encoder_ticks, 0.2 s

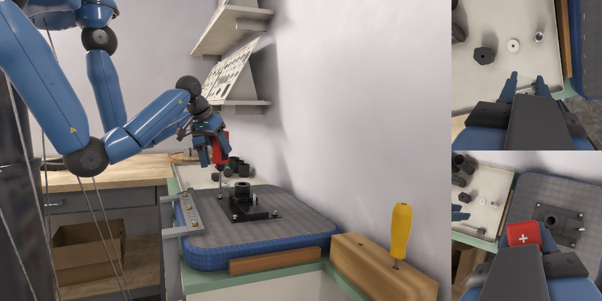R joints -36 15 113 2 -95 -3, 502 96 230, 44 35 -83, 63 -78 1, 46. L joints 26 1 115 8 -107 -34, 435 357 119, 21 -4 -98, -20 -98 0, 39. Torso joints 804. Base. Camera 491 -733 368, 3 98 -17, 100 -3 1
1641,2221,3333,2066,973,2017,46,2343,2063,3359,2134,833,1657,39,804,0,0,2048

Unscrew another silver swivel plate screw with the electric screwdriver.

1643,2218,3314,2069,985,2015,36,2342,2068,3354,2133,832,1658,39,804,0,0,2048
